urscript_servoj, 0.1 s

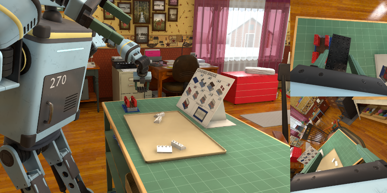R joints 91 59 -27 125 81 -87 -122, 457 -255 511, 74 40 -54, 20 -90 -39, 110. L joints 56 110 -71 121 -117 77 136, 202 641 149, -19 48 -86, 93 37 1, 63. Torso joints 480. Base. Camera 692 -797 501, -30 92 -26, 95 31 0
servoj([1.5944, 1.0352, -0.4740, 2.1893, 1.4153, -1.5204, -2.1279]) # right
rq_move(0) # right
servoj([0.9700, 1.9261, -1.2398, 2.1127, -2.0380, 1.3479, 2.3775]) # left
rq_move(109) # left
set_torso([0.480])
set_base([0.000, 0.000, 0.0000])

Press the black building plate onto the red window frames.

servoj([0.9412, 1.8848, -1.3041, 2.0263, -2.0166, 1.3157, 2.4776]) # left
rq_move(132) # left
